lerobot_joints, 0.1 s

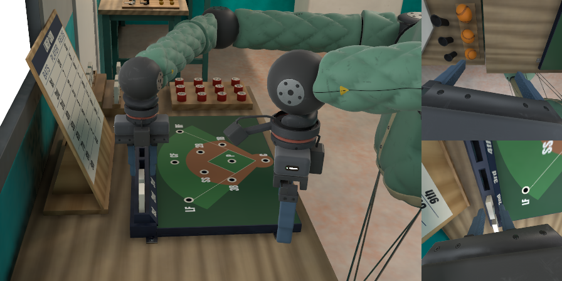R joints 90 1 -87 84 -90 93 -21, 717 285 927, 0 0 -100, -97 -24 0, 31. L joints 34 125 -33 130 116 -77 17, 420 592 1062, 0 0 -100, 0 -100 0, 110. Torso joints 563. Base. Camera 457 1313 1538, 10 -89 -45, -99 -13 4
{"right_j1.pos": 90.1, "right_j2.pos": 0.7, "right_j3.pos": -86.9, "right_j4.pos": 83.6, "right_j5.pos": -90.4, "right_j6.pos": 92.5, "right_j7.pos": -20.8, "right_grip.pos": 28, "left_j1.pos": 33.8, "left_j2.pos": 125.0, "left_j3.pos": -32.7, "left_j4.pos": 129.7, "left_j5.pos": 116.0, "left_j6.pos": -76.7, "left_j7.pos": 17.1, "left_grip.pos": 100, "t1.pos": 562.9, "forward.pos": 0.0, "left.pos": 0.0, "turn_left.pos": 0.0}

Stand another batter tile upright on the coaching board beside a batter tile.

{"right_j1.pos": 91.7, "right_j2.pos": 3.3, "right_j3.pos": -85.5, "right_j4.pos": 87.3, "right_j5.pos": -88.7, "right_j6.pos": 94.1, "right_j7.pos": -19.5, "right_grip.pos": 28, "left_j1.pos": 33.7, "left_j2.pos": 124.9, "left_j3.pos": -32.6, "left_j4.pos": 129.7, "left_j5.pos": 116.0, "left_j6.pos": -76.7, "left_j7.pos": 17.2, "left_grip.pos": 100, "t1.pos": 562.9, "forward.pos": -0.1, "left.pos": 0.1, "turn_left.pos": 0.0}
